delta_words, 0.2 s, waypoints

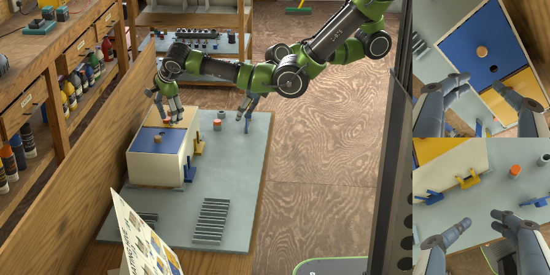R 85 936 1802, -43 90 6, 43 15 89, 34, tips 0 -26 145, 12 25 147, -12 25 147. L -157 879 1688, 0 100 -1, -64 1 77, 38, tips 0 28 145, 12 -27 147, -12 -27 146. Base. Camera 1089, -2 49 87, 100 4 0

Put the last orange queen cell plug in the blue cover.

R right 25 down 6 away 2 ccw 2 tipleft 2 close 1t500500500i500500500m500500500 L near 1 close 1t500500500i500500500m500500500 B500499500
